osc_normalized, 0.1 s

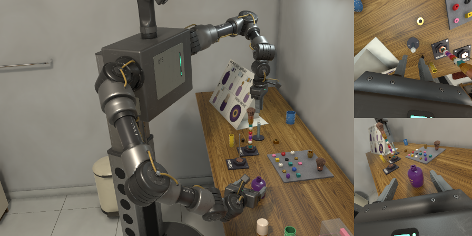R 490 -69 92, 4 97 -24, 100 -4 0, 85. L 351 441 166, 0 0 -100, -4 -100 0, 30. Base. Camera 821 -1089 907, -47 76 -44, 87 50 -7

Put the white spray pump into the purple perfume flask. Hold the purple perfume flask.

[0.000, 0.000, 0.000, 0.000, 0.000, 0.000, -0.55, 0.000, 0.000, 0.000, 0.000, 0.000, 0.000, 0.45, 0.000, 0.000, 0.000]
